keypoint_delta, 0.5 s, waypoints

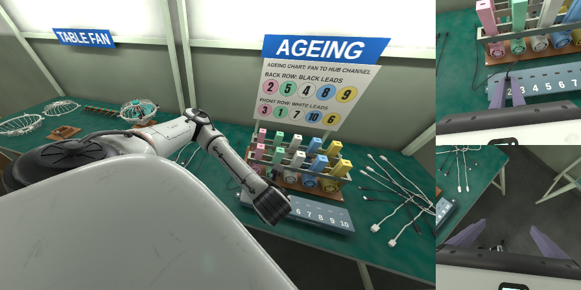R 465 284 -171, 25 97 6, 22 0 -98, 128. L 158 507 289, 17 80 57, 96 0 -29, 15. Base. Head 52 42. Camera 566, 0 67 74, 100 0 0

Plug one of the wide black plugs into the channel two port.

R500500500 L499498499486500505514500496 B500500500
